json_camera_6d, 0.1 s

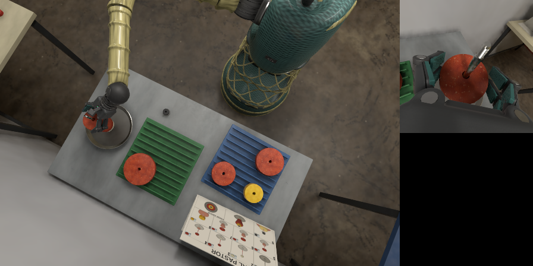R -475 -57 1044, -69 42 59, -43 -89 12, 93. Base. Camera 1229, -1 -13 -99
{"arm": {"position": [-0.475, -0.057, 1.044], "rotation": [-0.576, 0.171, -0.799, -0.433, -0.893, 0.121], "gripper": 0.093}, "base": [0.000, 0.000, 0.000]}

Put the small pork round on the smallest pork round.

{"arm": {"position": [-0.474, -0.051, 1.089], "rotation": [-0.576, 0.172, -0.799, -0.435, -0.892, 0.122], "gripper": 0.090}, "base": [0.000, 0.000, 0.000]}
